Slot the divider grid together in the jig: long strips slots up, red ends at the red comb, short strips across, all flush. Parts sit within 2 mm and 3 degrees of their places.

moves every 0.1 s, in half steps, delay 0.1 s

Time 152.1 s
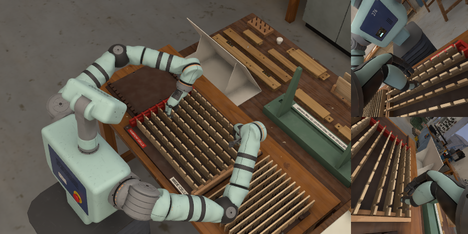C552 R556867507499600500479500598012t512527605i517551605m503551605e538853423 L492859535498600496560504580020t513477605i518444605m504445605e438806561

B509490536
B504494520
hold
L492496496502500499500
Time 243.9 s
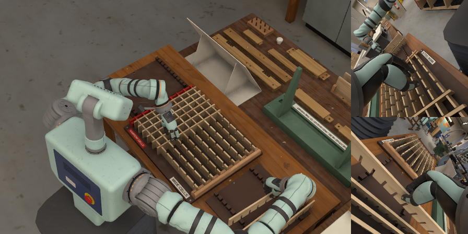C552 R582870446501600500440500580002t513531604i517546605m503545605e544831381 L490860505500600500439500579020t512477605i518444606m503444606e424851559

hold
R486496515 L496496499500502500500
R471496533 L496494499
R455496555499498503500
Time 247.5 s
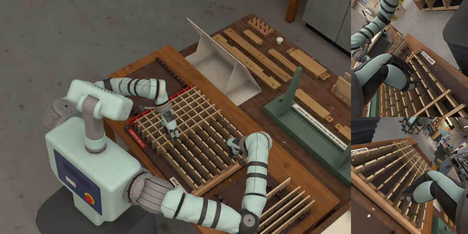C552 R550869488498600500437499577000t512534605i518541605m503541605e551840403 L490860505500600500440500580020t512477605i518444606m503444606e425851560

R503498491t501502499i501502500m500502500
R512500479t501496499i501508501m500506500
R525504460t500492500i501511501m500509501
R537506446499502498500i501511500m500508500 L496498501
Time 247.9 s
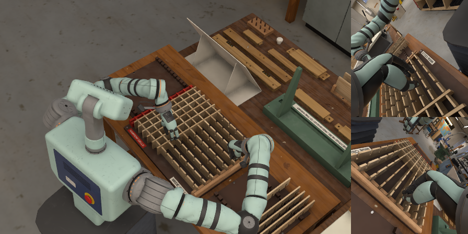C552 R552870485498600500437499577000t512532604i518543606m503545605e550840401 L490860505500600500440500580020t512477605i518444606m503444606e425851560

R546508434499504498500t500495500i500508499m500505500
R550508427i499504499
R553510424499502498500t501500500
R553510426
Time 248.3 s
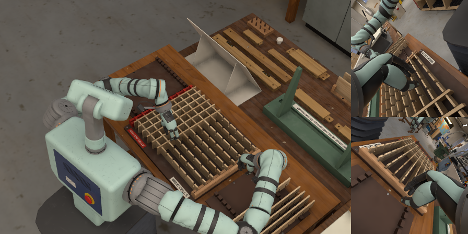C552 R563872470498600500438499579013t512526604i518552605m503551605e548837390 L490860505500600500440500580020t512477605i518444606m503444606e424851560

R550512429499502498500i500499500
R547516432
R538520443497502499500
R527522460
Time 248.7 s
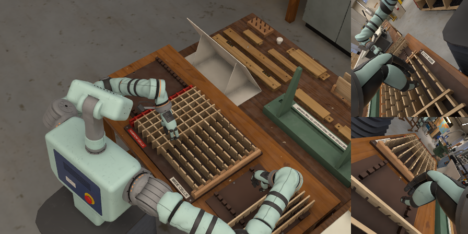C552 R573876456499600501439499579013t512526604i518552605m503551605e544834383 L490860505500600500440500580020t512477605i518444606m503444606e424851560

R513522477499500498500
R503518491
R497510499
hold
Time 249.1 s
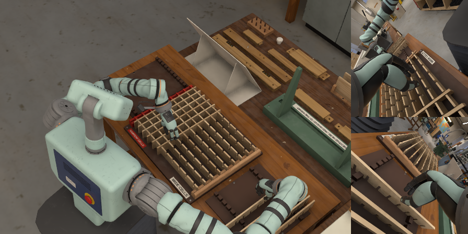C552 R578881450499600500440499580012t512526604i518551605m503551605e543836381 L490860505500600500440500580020t512477605i518444606m503444606e424851560

hold
hold
R497510499
R497522497499502498500
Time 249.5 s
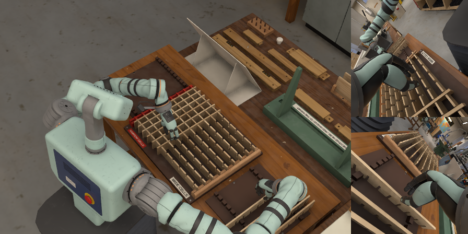C552 R578882450500600500440500580012t512526604i518551605m503551605e543837382 L490860505500600500440500580020t512477605i518444606m503444606e424851560

R496524499
R496520499t500502500i500498500m500498500
R497514499t500504500i500496500m500495500
R497506499t500504500i500496500
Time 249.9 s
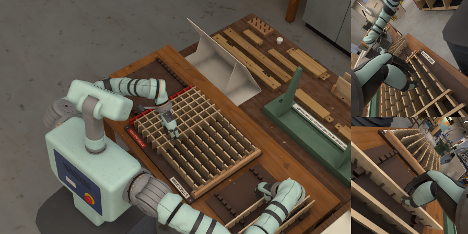C552 R577887450500600500440500580011t512527604i518550605m503550605e543840382 L490860505500600500440500580020t512477605i518444606m503444606e424851560

R498500501t500504500i500496500m500495500
Rt500504500i500496500m500495500
Rt500499500i500495500m501500500
Rt500501499i500497500m500499499
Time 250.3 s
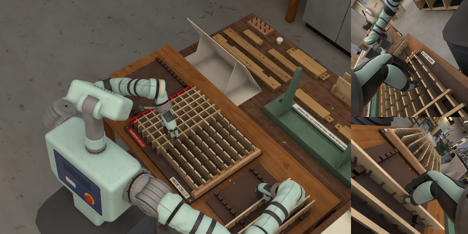C552 R578888450500600500440500580004t513530605i518547605m503546606e543840382 L490860505500600500440500580020t512477605i518444606m503444606e424851560

Rt501506498i499498499m500498499
R496496499t501511497i499496498m500496499
R496486499t501513496i499495497m500496498
R497474499i500494497
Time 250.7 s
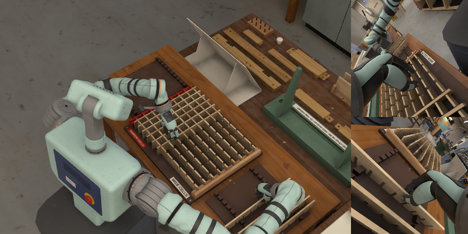C552 R577888450500600500440500580002t513531604i518545605m503546606e542840382 L490860505500600500440500580020t512477605i518444606m503444606e424851560

R497456499m500495497
R496442499m501495498
R496436501
R498438501
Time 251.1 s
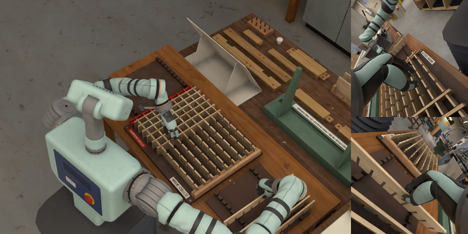C552 R577878450501600500440501580002t513531604i518546605m503545605e543835381 L490860505500600500440500580020t512477605i518444606m503444606e424851560

R497450499
R496466499
hold
hold
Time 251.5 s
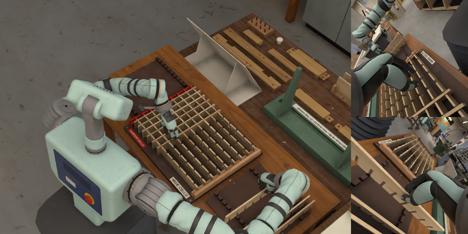C552 R577870450501600500440501580002t513531604i518546605m504546605e544829381 L490860505500600500440500580020t512477605i518444606m503444606e424851560

R497496499
hold
R494496502
R485496513
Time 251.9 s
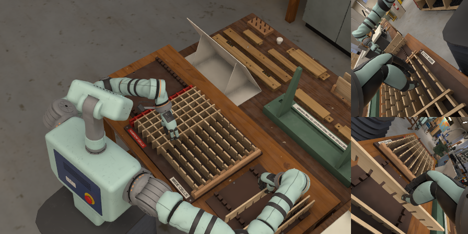C552 R578870450500600500440500580002t513531604i518546605m504546605e544829381 L490860505500600500440500580020t512477605i518444606m503444606e424851560

R476494529 L497496499
R460494551
R447496568499498503500
R439494577
